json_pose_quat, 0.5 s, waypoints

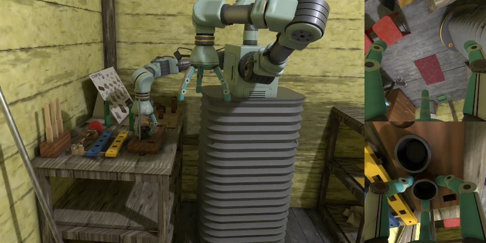R 490 46 823, 0 -1 -100, -58 81 -1, 47, tips 0 -32 146, 27 15 147, -27 15 147. L 288 392 1069, 0 0 -100, 0 -100 0, 142, tips 0 82 147, 71 -41 147, -71 -41 147. Base. Camera 441 1311 1253, -10 -95 -29, -100 9 3
{"right": {"position": [0.490, 0.046, 0.823], "rotation": [0.001, -0.306, 0.952, -0.004], "gripper": 0.047, "thumb": [0.000, -0.032, 0.146], "index": [0.027, 0.015, 0.147], "middle": [-0.027, 0.015, 0.147]}, "left": {"position": [0.288, 0.392, 1.069], "rotation": [0.001, 1.000, 0.000, -0.001], "gripper": 0.142, "thumb": [0.000, 0.082, 0.147], "index": [0.071, -0.041, 0.147], "middle": [-0.071, -0.041, 0.147]}, "base": [0.000, 0.000, 0.000]}

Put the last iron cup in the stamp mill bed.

{"right": {"position": [0.503, 0.044, 0.899], "gripper": 0.060, "thumb": [0.000, -0.039, 0.146], "index": [0.033, 0.019, 0.146], "middle": [-0.033, 0.019, 0.147]}, "left": {"position": [0.288, 0.392, 1.068]}}
